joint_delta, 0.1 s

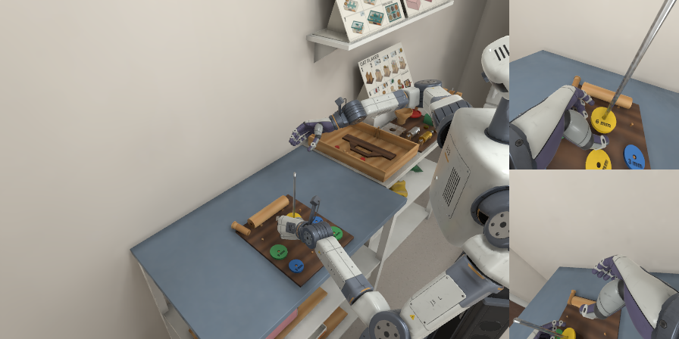R joints -28 77 19 127 41 -32 107, 516 -324 303, 48 69 -55, 82 -57 0, 68, tips 15 6 125, 21 88 126, 4 88 125, -12 89 122, -28 91 109. L joints 33 16 -59 91 28 -40 71, 532 -124 101, -9 -73 -68, -99 10 2, 46, tips 15 -5 125, 15 -89 125, 6 -44 73, -10 -40 64, -22 -40 57. Torso joints 857. Base. Camera 480 733 1009, 16 -77 -61, -99 -16 -5

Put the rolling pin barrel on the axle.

R653520309482408503585501t500500500i500500500m500501500r500501500 L484528517538477475514499t500499500i500501500m500500501r500500501l500500502 B500500500
